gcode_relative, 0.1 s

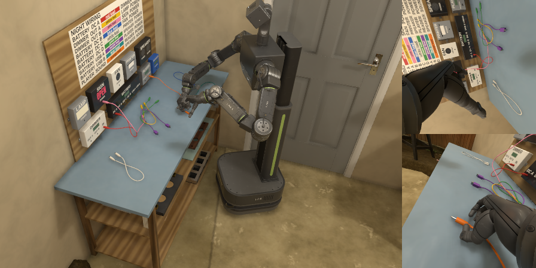R 459 -83 777, -21 27 -94, 82 57 -2, 10, tips 14 23 91, 14 56 92, 6 36 63, -8 34 55, -18 33 50. L 520 239 1011, 71 41 -57, -50 87 0, 61, tips 13 11 103, 13 -89 104, 5 -37 62, -9 -33 56, -18 -33 51. Base. Camera 739 1745 2120, -16 -75 -64, -98 18 3

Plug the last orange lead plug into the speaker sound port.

T1 G91 G1 X0.3 Y0.2 Z-3.3 A0.3 B0.1 C0.1 S10.7
